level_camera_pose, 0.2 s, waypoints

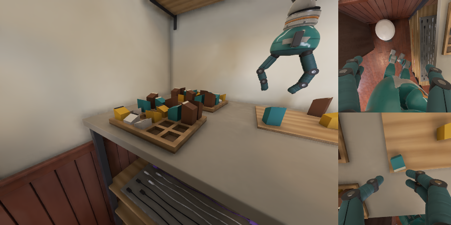R 333 43 349, -1 100 0, 79 1 -61, 46, tips 0 -32 146, 12 31 147, -12 31 147. L -236 -90 15, -1 100 1, 71 0 70, 126, tips 0 75 145, 12 -74 147, -12 -74 147. Base. Head -26 20. Camera 977, 0 34 94, 100 0 0
R583511337499600500579501439046t500500500i500500500m500500500 L441478254499600501571500570126t500500500i500500500m500500500 B500500500 E500500

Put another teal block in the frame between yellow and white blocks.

R599511337500600500579500439046i500499500m500499500
